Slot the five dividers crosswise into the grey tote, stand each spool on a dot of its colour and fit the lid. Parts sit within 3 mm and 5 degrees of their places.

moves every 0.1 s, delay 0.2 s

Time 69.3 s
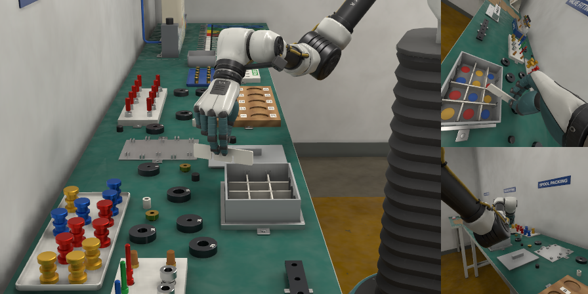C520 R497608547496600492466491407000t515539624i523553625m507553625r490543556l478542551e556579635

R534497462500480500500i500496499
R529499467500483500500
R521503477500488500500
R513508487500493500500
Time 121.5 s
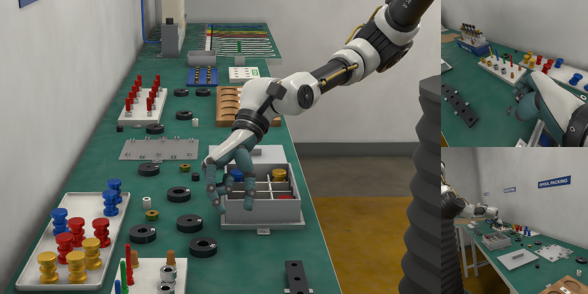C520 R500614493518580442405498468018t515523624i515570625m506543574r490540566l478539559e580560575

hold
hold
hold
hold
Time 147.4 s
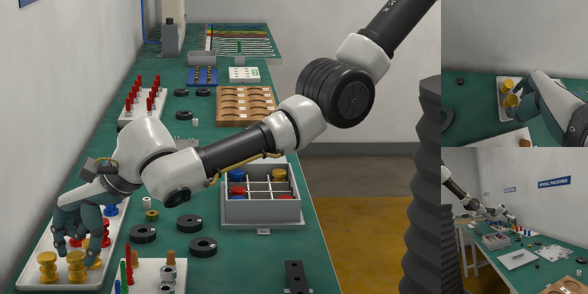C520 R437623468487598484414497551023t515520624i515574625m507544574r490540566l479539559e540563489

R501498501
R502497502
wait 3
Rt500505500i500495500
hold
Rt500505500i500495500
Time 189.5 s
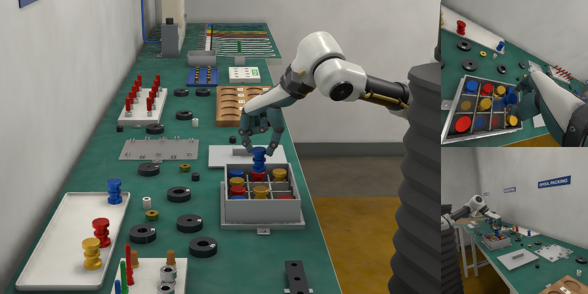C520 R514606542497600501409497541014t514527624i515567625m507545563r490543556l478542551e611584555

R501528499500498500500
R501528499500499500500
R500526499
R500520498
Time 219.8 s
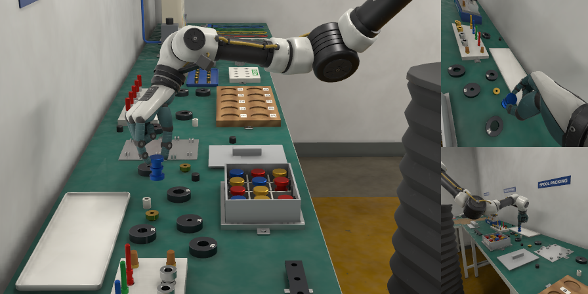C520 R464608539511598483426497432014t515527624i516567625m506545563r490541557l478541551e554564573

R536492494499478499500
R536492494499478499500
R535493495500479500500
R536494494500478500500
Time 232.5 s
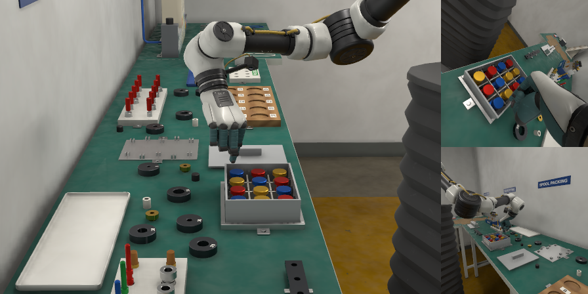C520 R500613549499600500540500408000t521544580i517548625m506543575r490540566l478539560e564559588

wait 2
Rt499500508i499508502m500500504
Rt498493527i500522504m499502520
Rt496470542i501540503m498523542
Rt495447533i506546498m499555544l501500500
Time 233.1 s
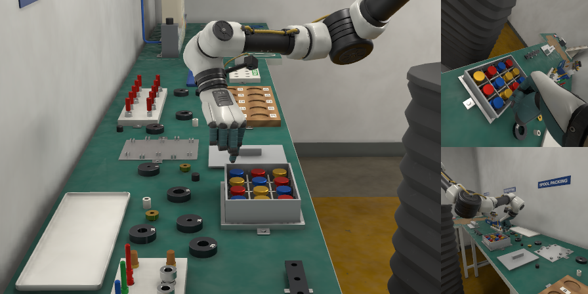C520 R500613549499600500540500408000t521544585i517552626m506543577r490540566l478539560e564559588

Rt496452516i505531497m501554528
Rt498473502i506520496m502540508
Rt499490499m501518500
Rt500496499
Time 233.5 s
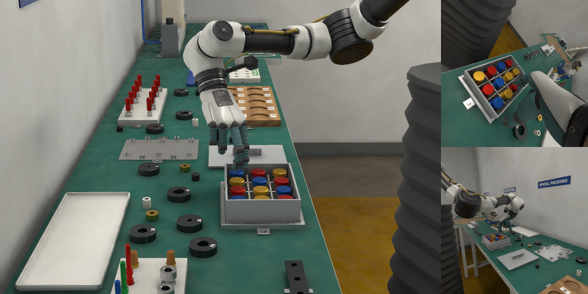C520 R500613549499600500540500408088t515494624i521600626m505595626r490540566l478539560e564559588

Rm500503500
hold
hold
hold
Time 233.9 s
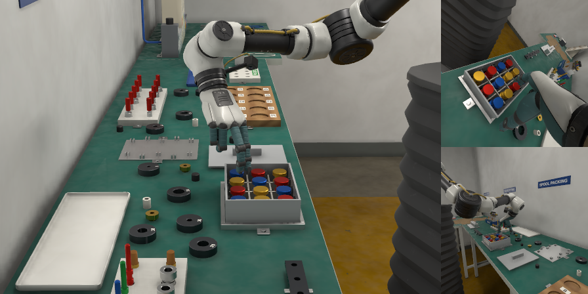C520 R500613549499600500540500408096t515488623i524606624m506606625r490540566l478539560e564559588

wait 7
R502498501502502499500t500510501i500492501m500494500
R504497503505506499500t500517501i500485501m500488500
R506496506508511497500t500516501i500486501m500488500
R507495508510514496500t500514500i500488500m500488500
R508494510512516495500t500514500i500488500m500488500
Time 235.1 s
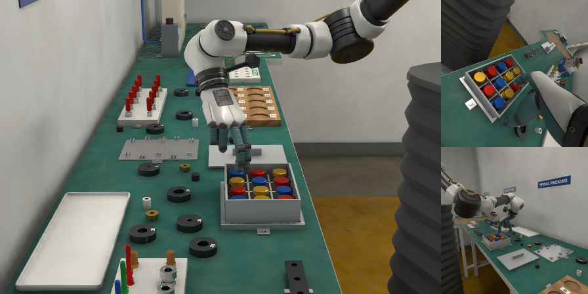C520 R501613550501600504536503407081t515500624i524594625m506598625r490540566l479539560e564559588

R508494510512517494500t500514500i500489500m500488500
R508494511512517493500t500512500i500488500m500488500
R507495511511517492500t500508500i500489500m500488500
R507495511511517492500t500501500i500494500m500489500
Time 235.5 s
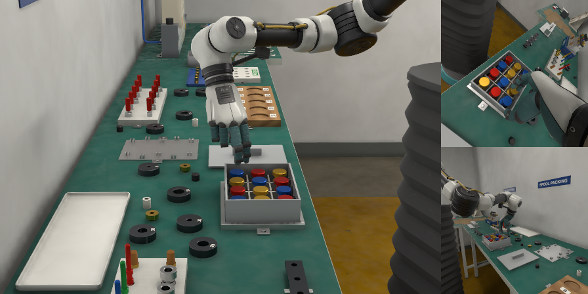C520 R504611554510598517516515403050t515517624i524580626m506583625r490540566l479539560e567556593

R507495511511518491500t500501500i500496500m500495500
R507494512510517491500t500499500m500499500
R507494512510517491500t500505499i499496499m500499499r500500499l500500499
R507495511510517493500t500501500i500498500m500498500r500501500l501500500
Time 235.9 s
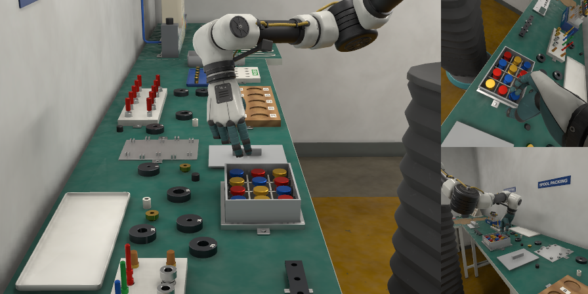C520 R507609559526593526497528404036t515521624i524572626m506572625r490540566l479539560e567554595

R506495510510518494500t500504499i500497499m500496499r500500499l500500499
R506495509510517496500t500501500i501500500m500499500r500500501l501500500
R506495508510517496500t500500501i500502500
R506495508510517496500l500500501
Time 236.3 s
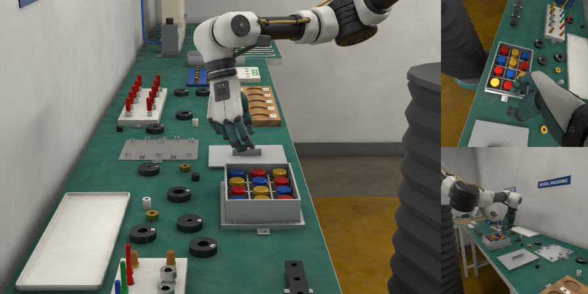C520 R510608564541586530479541411030t515524624i524568625m506569625r490540565l479539559e568551597

R505495508510517496500
R505495508510517496500
R504495508510516496500
R504495507510516497500
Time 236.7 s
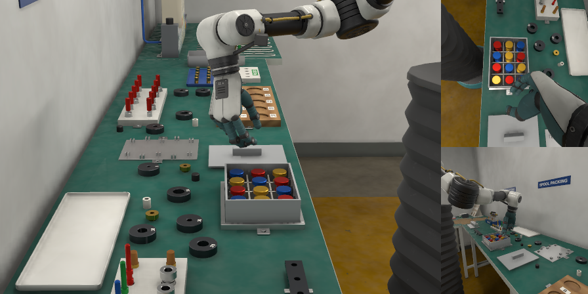C520 R512606567552580530463553424032t515523625i524570625m506570625r490540566l479539560e568548600

R504496507510516498500
R504497507510516499500
R504498507509516499500
R504500506508516500500
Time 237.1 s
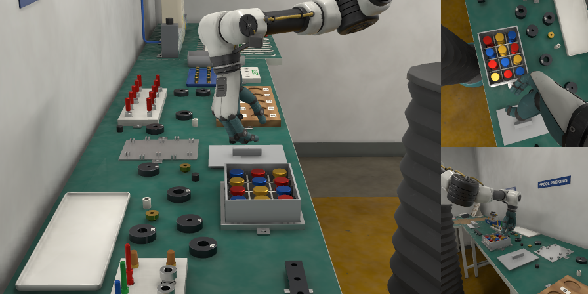C520 R514605570561574528450563441032t515523625i524571625m506570625r490540566l478539560e569546601

R503501507508516502500
R502501507508517503500
R502501507508516504500
R502501506508516504500
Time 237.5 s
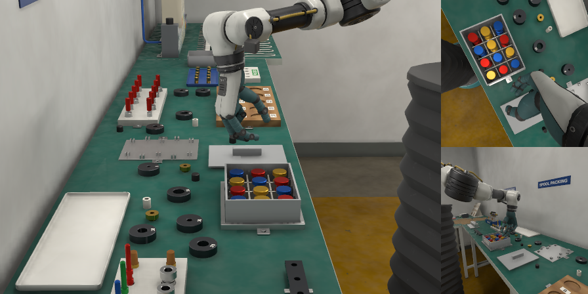C520 R515605573566572523439568460032t515523625i524571625m506570625r490540566l478539560e570542604

R501501506508516504500
R501502506508517503500
R501502506508516502500
R502502507508516502500
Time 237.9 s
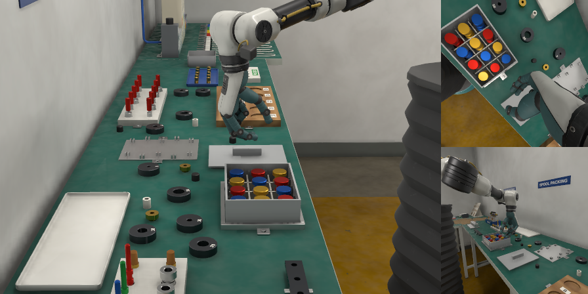C520 R516606575567573516430568481032t515523625i524571625m506570625r490540566l478539560e571534608

R502501507509516502500
R502501507509517501500
R502501506509517500500
R501502507508517500500
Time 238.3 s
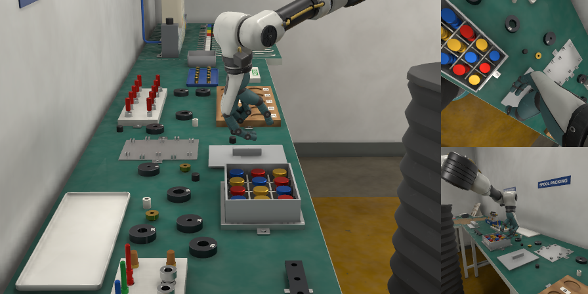C520 R516607578567573509426567504032t515523625i524571625m506570625r490540566l478539560e571531609

R501502508508516501500
R500501508507517504500
R500501509507517506500
R499500509507517507500
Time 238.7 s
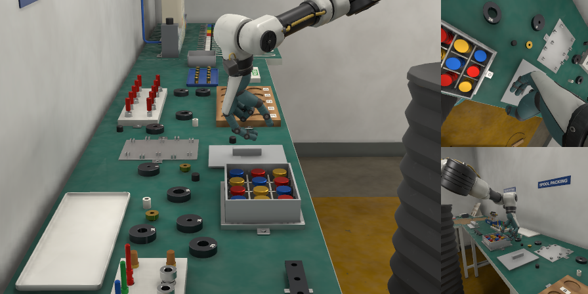C520 R517609581568573502429565527032t515523625i524571625m506570625r490540566l478539560e573536608

R499501509507517508500e483450508
R499501507507516508500e477445504
R499502507507516507500e493480502
R499502506507517506500e509512501
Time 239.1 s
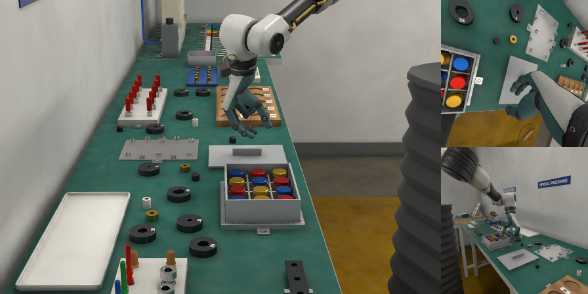C520 R516610585560579494432555548032t515523625i524571625m506570625r490540566l478539560e570525611

R499501509508517507500e510514501
R500500510510517507500e513523499
R500499509509516505500e519537496
R501500504506511503500e518537495
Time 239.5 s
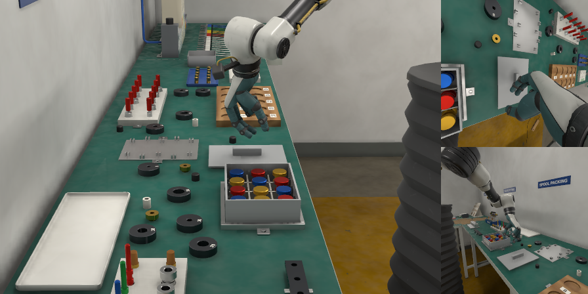C520 R515611587552585490440544566032t515523625i524571625m506570625r490540566l478539560e569520612

Re508518497
hold
hold
hold
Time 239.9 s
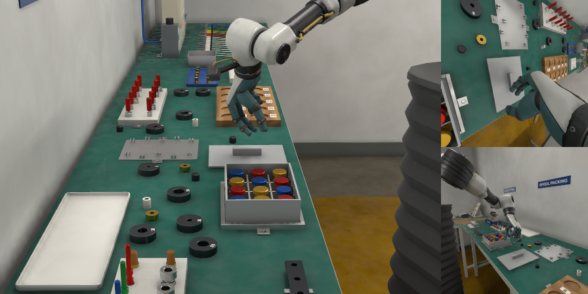C520 R515611590547588490447537576032t515523625i524571625m506570625r490540566l478539560e574530611

R499500503503506503500
R499501507506513506500
R499501510507517509500
R498501510506517511500
R498501511506516513500e491470508
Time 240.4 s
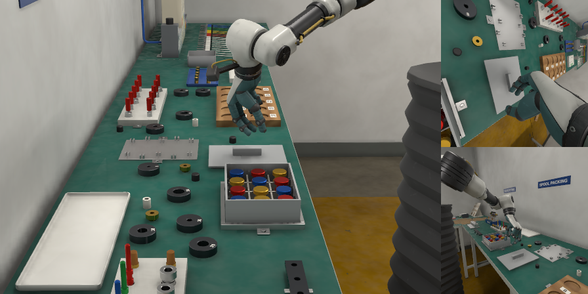C520 R515612591544589490451533581032t515523625i524571625m506570625r490540566l478539560e575533610

R498502510506516513500e494476506
R498501510506516513500e503497502
R498501510507517512500e516524497
R499501511508517512500e524542492
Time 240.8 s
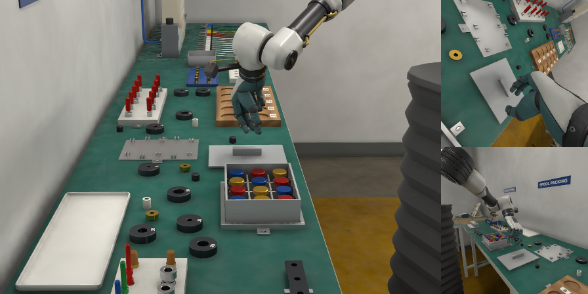C520 R513613595527596490466519592032t515523625i524571625m506570625r490540566l478539560e574526612

R499502510509516512500
R498502509509515511500
R498503508508513509500
R499507505506510506500
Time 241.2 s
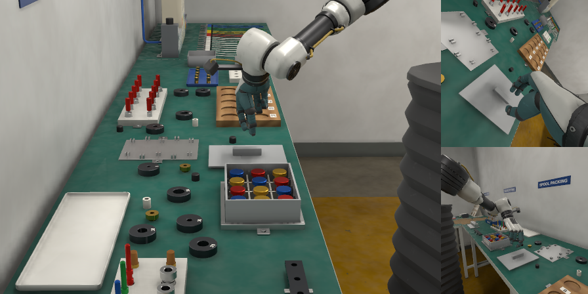C520 R512614600510599495485506599032t515523625i524571625m506570625r490540566l478539560e581537610

R499510503504506504500
R500510500502503502500
R500508499
hold
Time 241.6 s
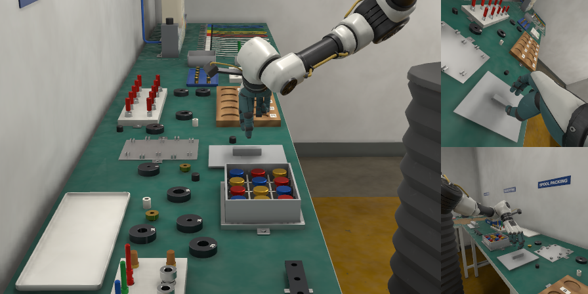C520 R511617602501600502499498600032t515523625i524571625m506570625r490540566l478539560e586552603

R500500499501500500500
hold
R500499499
hold
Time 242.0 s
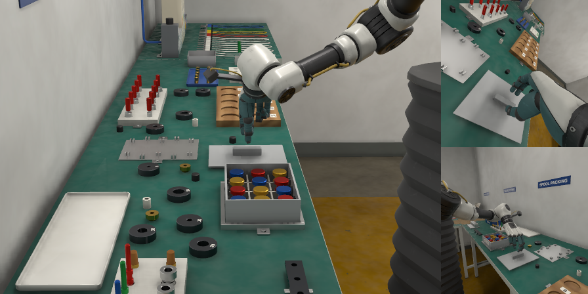C520 R511619603500600503500497600032t515523625i524571625m506570625r490540566l478539560e587556600

hold
R500503499
R500509500
R500516500
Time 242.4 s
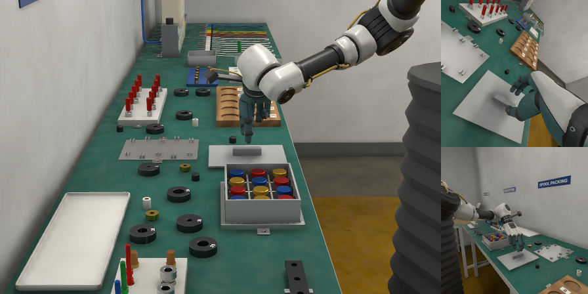C520 R511620603500600504500496600032t515523625i524571625m506570625r490540566l478539560e587556599

R499518499
R499517499
R499514500
R500508500
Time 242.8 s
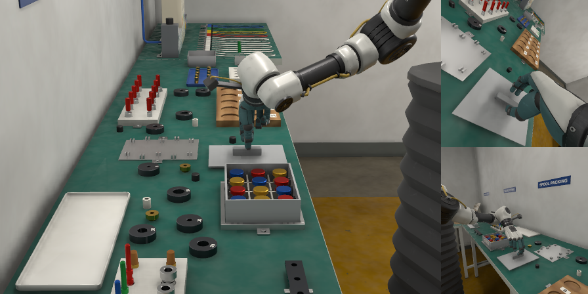C520 R511625603500600504500496600032t515523625i524571625m506570625r490540566l478539560e588561595

hold
R500499499
hold
hold
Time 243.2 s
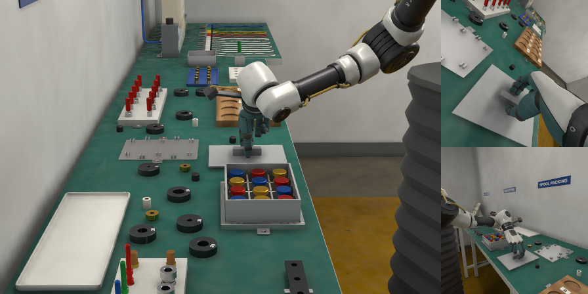C520 R511629603500600504500496600032t515523625i524571625m506570625r490540566l478539560e589565592

Rt500507499i500496500m500496500
hold
Ri500496500m500496500
Rt500504500i500496500m500496500
Ri500496500m500496500
Rt500502500i500496500m500496500
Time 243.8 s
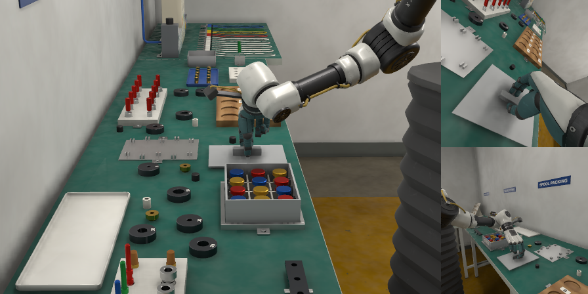C520 R511629603500600504500496600022t515530624i524567625m506566625r490540566l478539560e589565592

Rt500498500i500495500m500496500
Ri500496500m500496500
Ri500495500m500496500
Ri500495500m500495500
